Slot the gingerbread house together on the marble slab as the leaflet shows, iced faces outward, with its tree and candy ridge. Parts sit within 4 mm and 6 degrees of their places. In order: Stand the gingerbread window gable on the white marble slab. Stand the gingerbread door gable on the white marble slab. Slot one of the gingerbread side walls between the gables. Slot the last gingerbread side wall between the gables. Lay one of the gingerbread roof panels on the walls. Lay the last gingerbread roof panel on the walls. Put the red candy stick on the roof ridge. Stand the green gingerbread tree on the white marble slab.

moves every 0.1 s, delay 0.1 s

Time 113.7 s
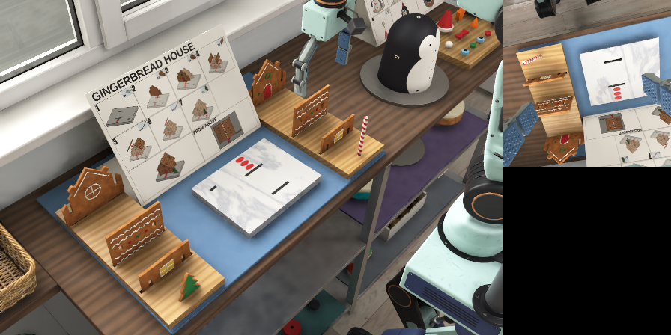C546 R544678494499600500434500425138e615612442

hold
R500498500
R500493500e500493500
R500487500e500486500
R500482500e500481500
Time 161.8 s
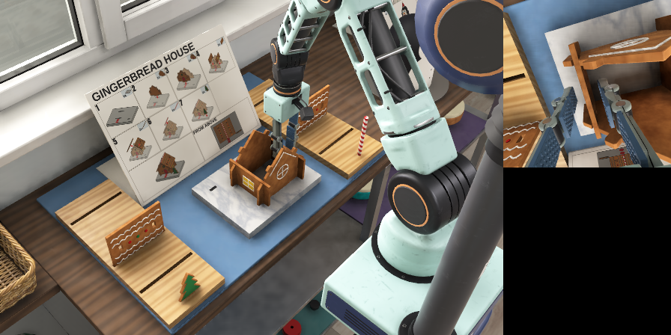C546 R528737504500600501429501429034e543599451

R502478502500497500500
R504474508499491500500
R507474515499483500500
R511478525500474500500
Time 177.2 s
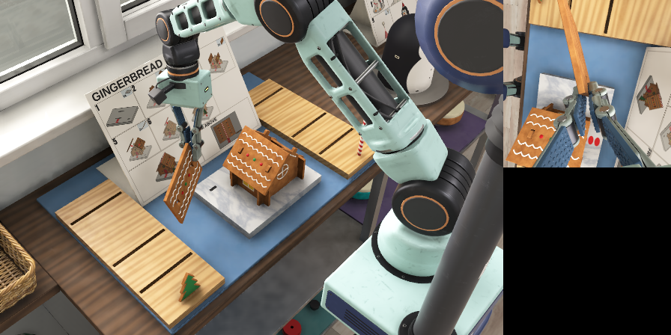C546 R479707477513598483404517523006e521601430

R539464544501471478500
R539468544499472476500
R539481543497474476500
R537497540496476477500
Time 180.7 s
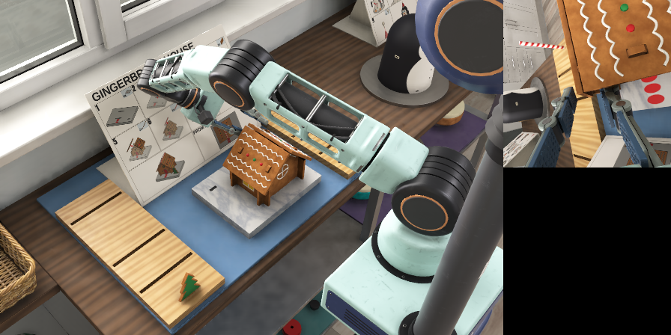C546 R509727510578562512451572450034e504641444

R499499500
R496498501
R492496502
R486493503
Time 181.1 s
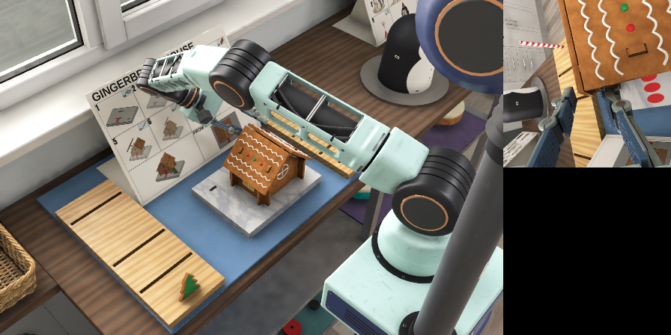C546 R508727510578562512451572450034e504641444

R481489505501500501500
R481481506502501503500
R487474505504503506500
R498468504508506511500
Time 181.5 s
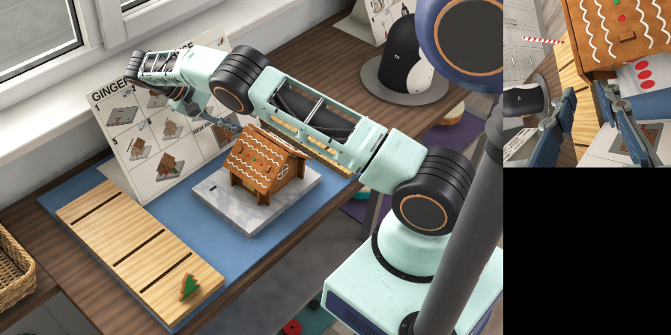C546 R501722512577563512449571452034e504644445

R511468502511509516500
R523473501513512522500
R532482499515516527500
R537492498515519530500
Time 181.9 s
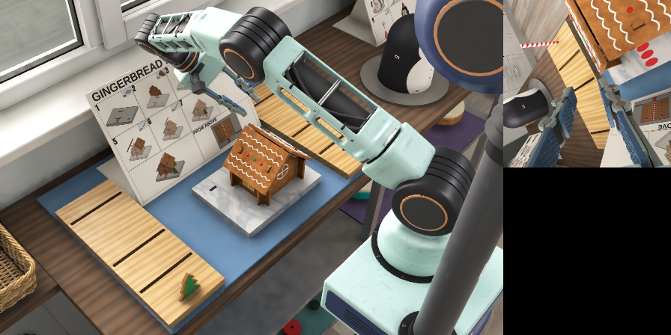C546 R505709514562577514429563470034e511620440

R537500498514521531500
R538504499512522532500
R539505499509523533500
R538505498506523533500
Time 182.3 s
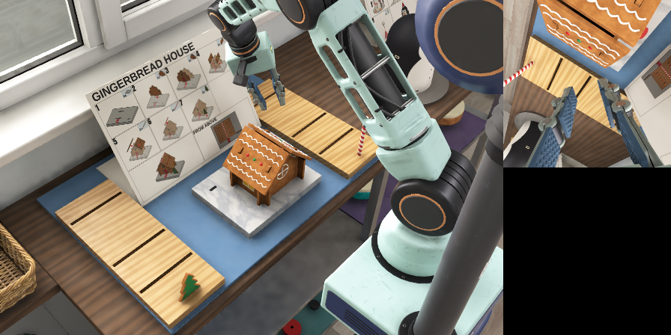C546 R521707513527594519404526507034e532593433

R537505498504523533500
R533503499501521529500e555484505
R530502500499518525500e548491508
R525503500498515524500e546496510
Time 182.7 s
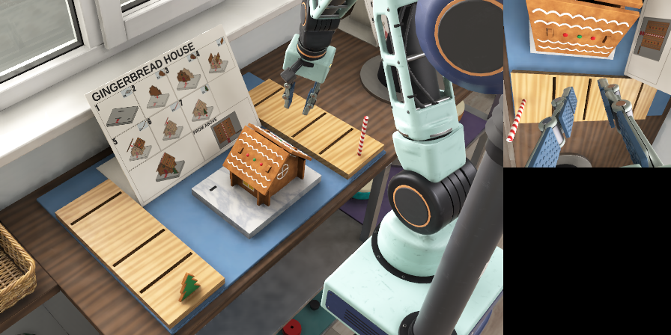C546 R537709513488596524411479540034e557582433

R527504499497516524500
R528503499495516525500
R529503499493516527500
R533504500491517531500
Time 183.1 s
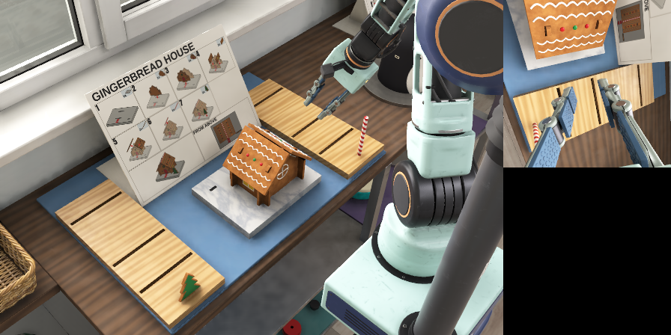C546 R549711512461588526435454560034e576582438

R537504500489518534500
R539503500486517536500
R538503500484514535500
R539504499482513536500
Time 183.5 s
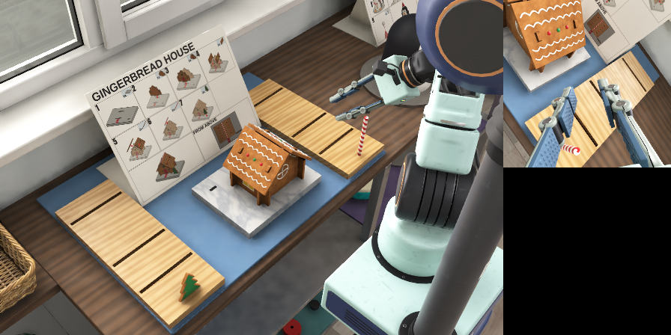C546 R564712512430566527478444580034e596591450

R538507498481510535500
R538513497480508534500
R534521498481505531500
R529530498482503528500
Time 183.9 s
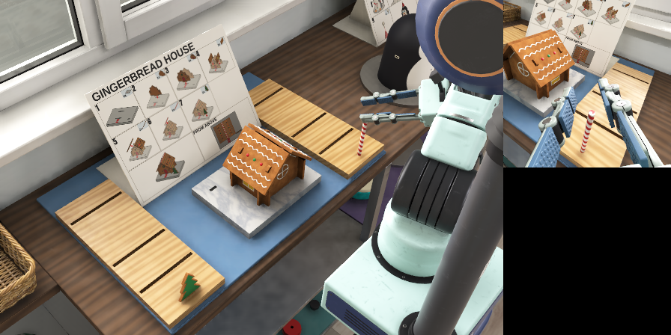C546 R581715512409531527516467593034e619615462

R522536498485501523500
R512536499489500516500
R504529500493500510500
R499518501496500505500
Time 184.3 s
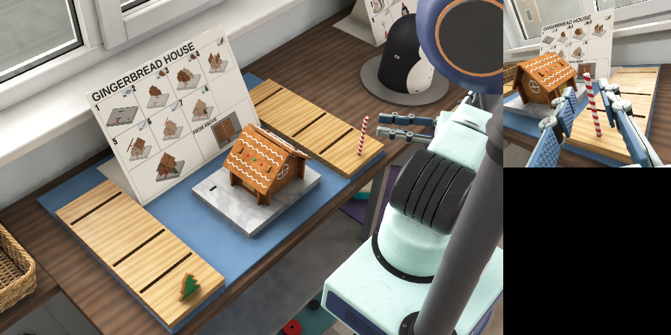C546 R592728511403503525525495597034e634647467

R498509501498500502500
R498504500
hold
hold
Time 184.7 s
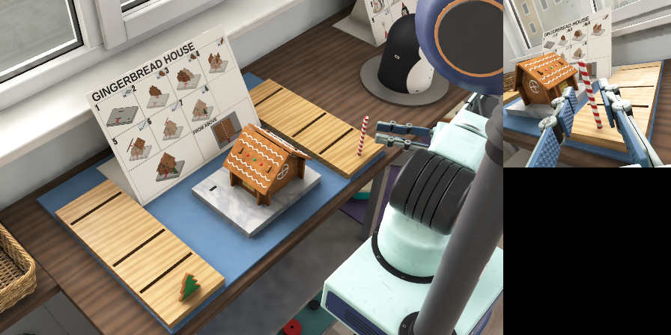C546 R591733512403499525525500597034e635654467

hold
R496500501
R493500502
R489500503
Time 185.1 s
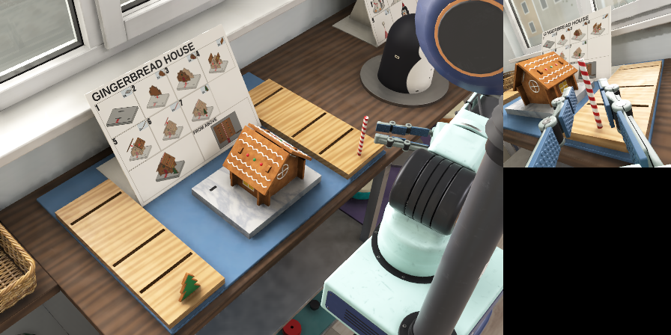C546 R591733512403499525525500597034e634654467

R486500503
R485500504500501500500
R487500504
R491500502
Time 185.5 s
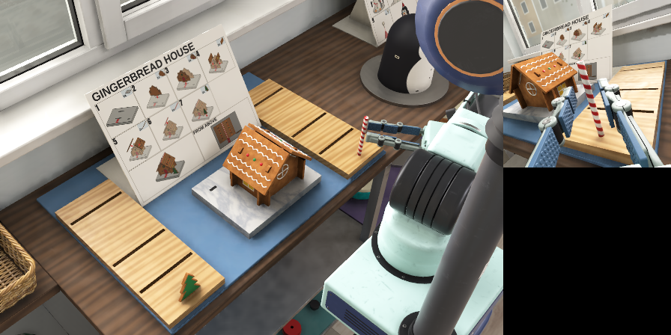C546 R585734513403499526526500597034e632653469

R495500501
R498500501
hold
R500500500500500500466
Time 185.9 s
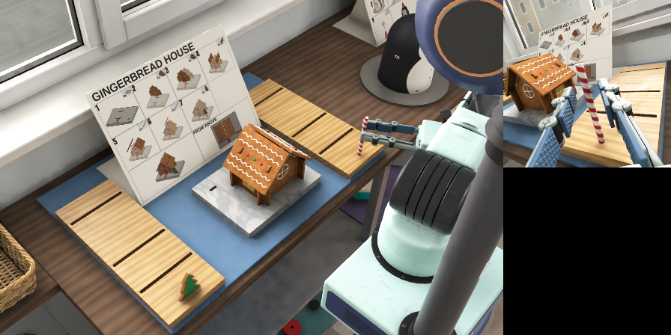C546 R583733514404499526526500596034e631652469

hold
hold
hold
hold
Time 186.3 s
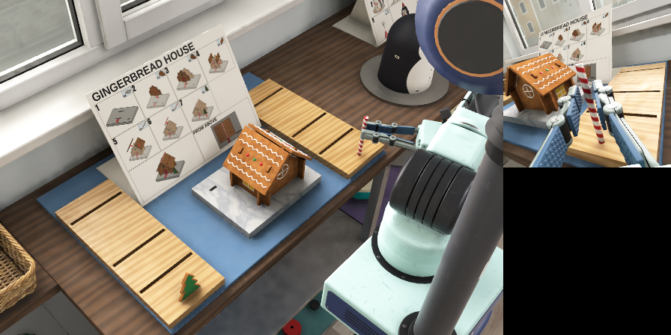C546 R582733514404499526526500597013e631652469

hold
hold
hold
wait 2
R500497500
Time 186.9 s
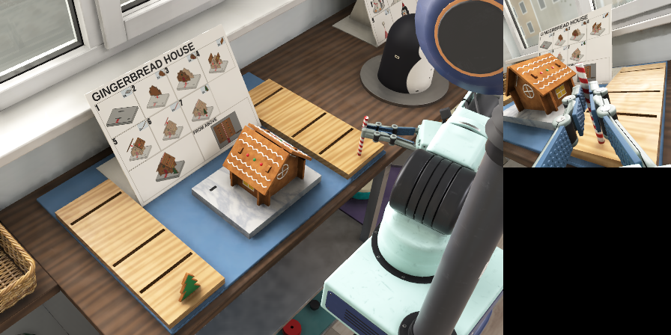C546 R582733514404499526526500596008e631652469

R499493500
R497486499499501498500
R492481498497501495500
R480477496492500489500
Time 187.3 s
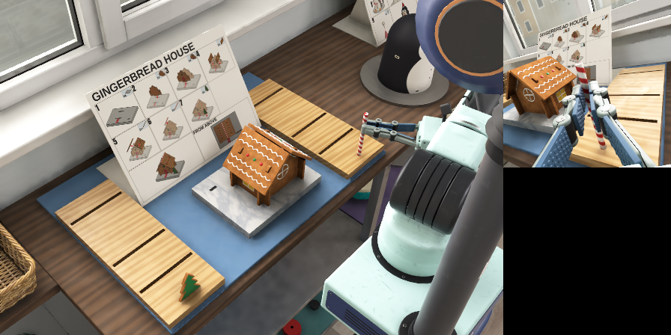C546 R582729514404502527527500596008e631648469

R468477494488500483500
R455479490484501476500
R448483488482503471500
R443486486480504467500
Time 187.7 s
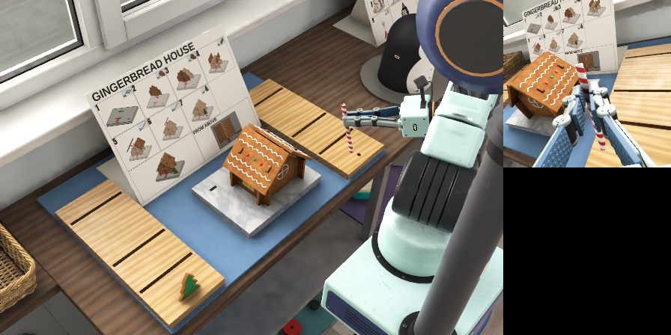C546 R566720511410534526532511594008e616620467

R442487485479505466500
R449488487483506469500
R460489490488507474500
R467491492490507479500
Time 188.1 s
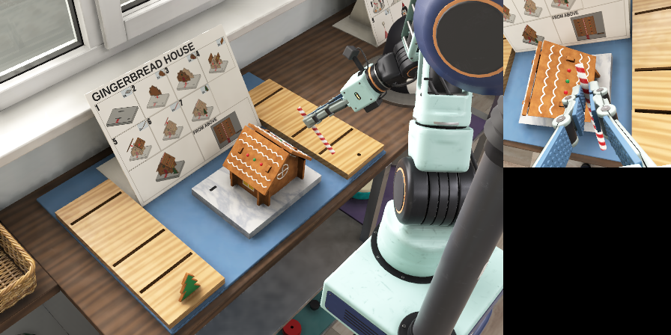C546 R542715505438576518547517587008e581589449

R467492493490506480500
R465493493491506480500
R464494493492507479500
R465496493492508479500
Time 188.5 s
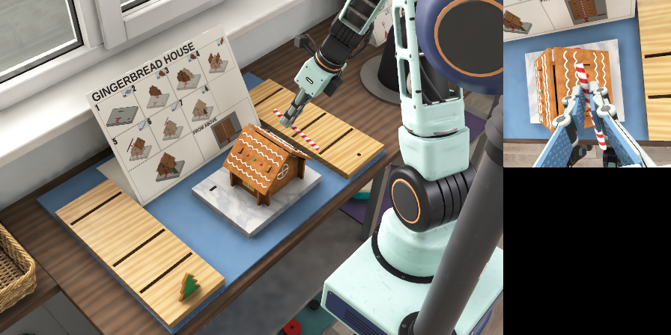C546 R528711501465593511559513580008e564582436

R467499492492508479500
R469502492493507480500
R477504494496505485500
R487505497498503492500
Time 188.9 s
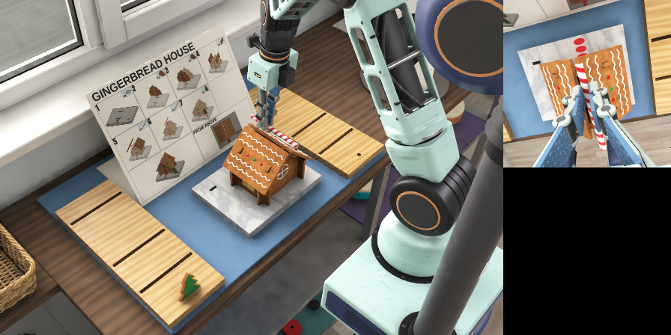C546 R513711498494600502569502572008e543586431

R496504499499502498500
hold
hold
hold
R500501500
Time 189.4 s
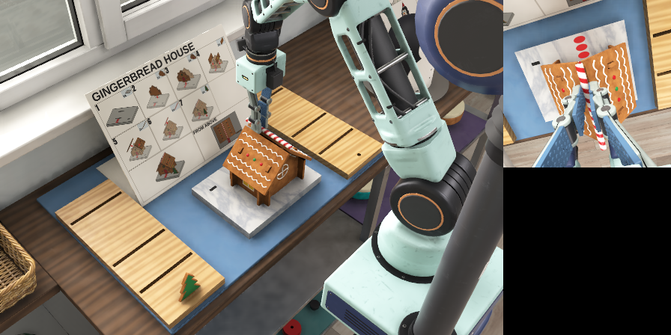C546 R512712498499600501571500570008e537589431

R500503500
R500505500
R500506500
R500505500500499500500
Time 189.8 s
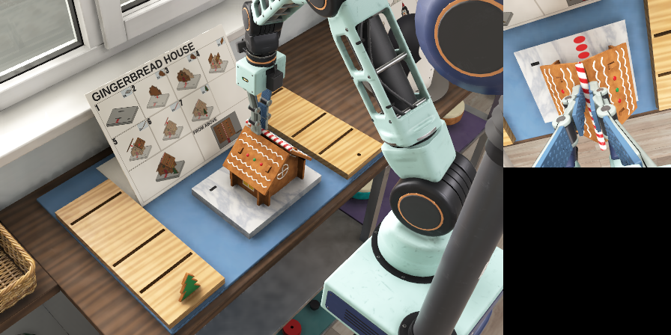C546 R512714498499600501571500570008e537590432

R499503500
hold
hold
R500501500
R500500500
hold
R500501500
hold
R500502500
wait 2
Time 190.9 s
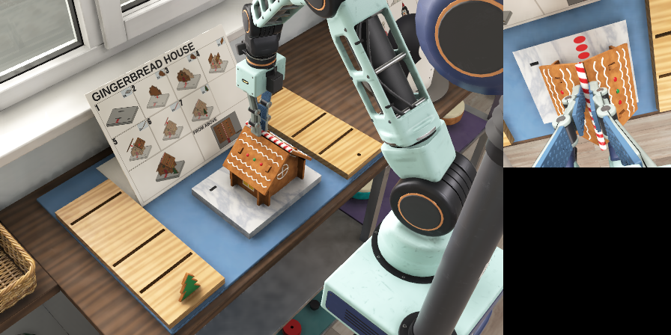C546 R512715498499600501570500571008e536590432

R500501500
hold
hold
R500501500500501500500
hold
R500502500
hold
hold
R500501500
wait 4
R500502500
hold
hold
R500502500501500500525
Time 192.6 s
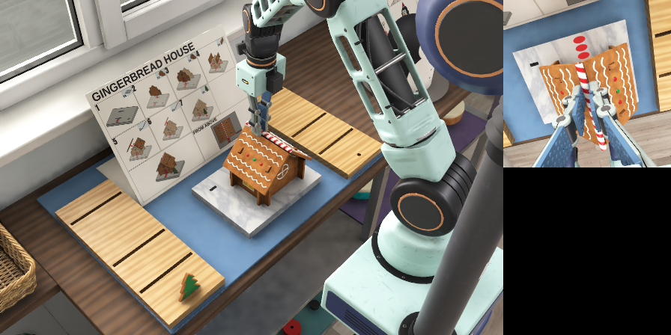C546 R512715498499600501571500570008e536591432

hold
hold
hold
hold
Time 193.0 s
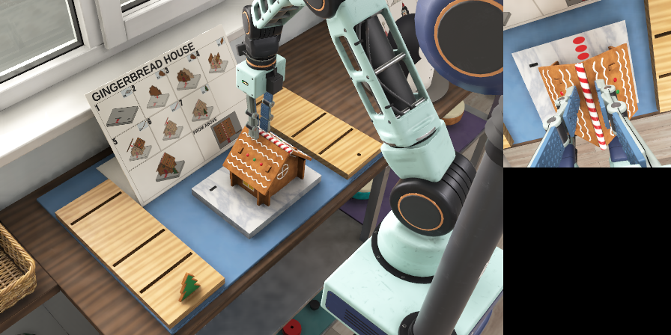C546 R512715498499600502571500570032e536590432

hold
R499498499
R499494499500499500500
R497489494500496500500
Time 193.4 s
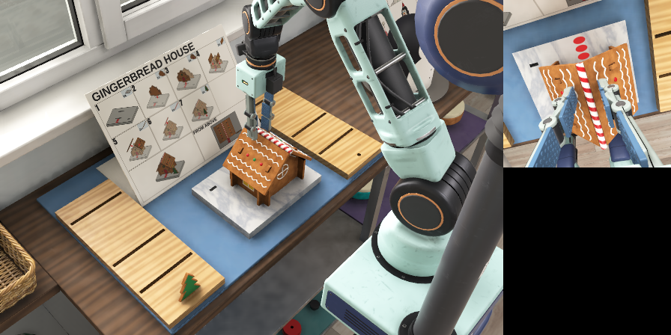C546 R511714497499600502571500571034e536590431

R494486486500492500500
R489488473500487500500
R484492460499480500500
R480498451499475499500
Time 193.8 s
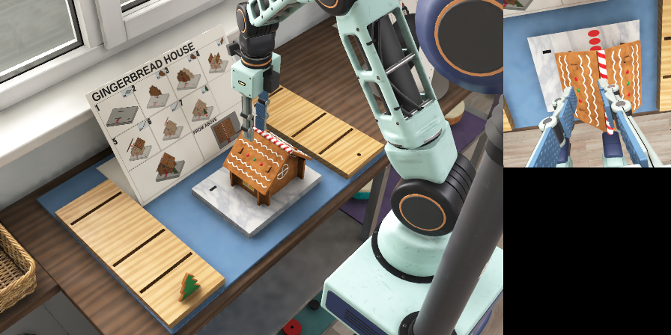C546 R508709489498600502559500580034e539586427

R476505445500471499500
R475510442500470500500
R476512442499470500500
R476512441499470500500
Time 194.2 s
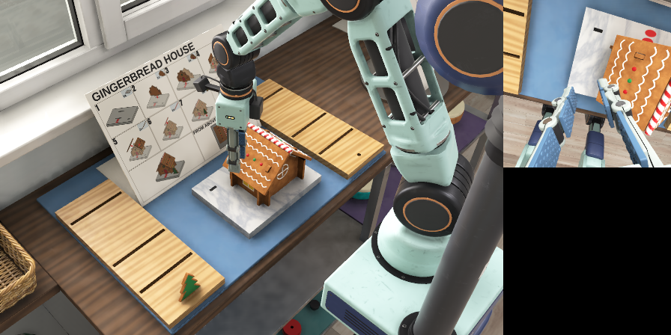C546 R498712465498600501520499598034e541582417

R475513441499470500500
R475513441499470500500
R476513441499470500500
R476513442499470500500
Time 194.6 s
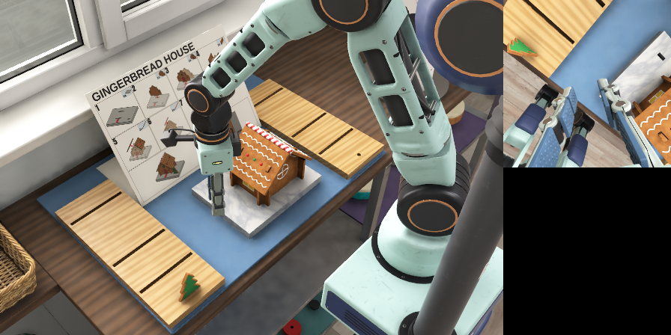C546 R487718439499600501475499597034e539582410

R476514443499471500500
R478514450499474500500
R483513460499479500500e485508495
R488511472499486501500
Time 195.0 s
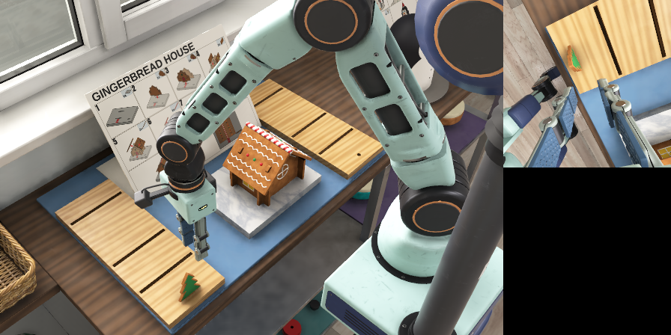C546 R477724416500600500438500578034e532585404

R493509485499492501500
R497506493
hold
hold
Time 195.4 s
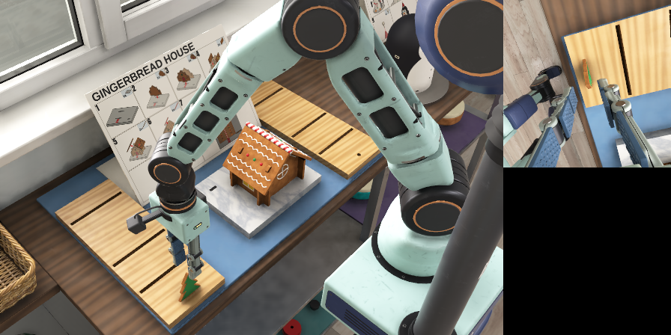C546 R474727410499600499430500571034e528587403

hold
hold
R500503500
R500508500
